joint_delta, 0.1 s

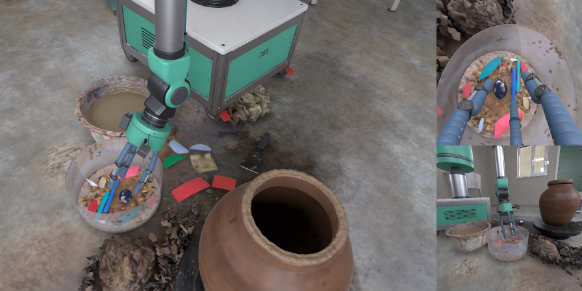R joints 60 98 18 61 37 -29 88, 309 -654 96, -3 -53 -85, -8 -84 53, 64. Torso joints 7. Camera 793 -916 855, -39 54 -74, 73 67 10

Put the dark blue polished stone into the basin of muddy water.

R498505495497514505488500
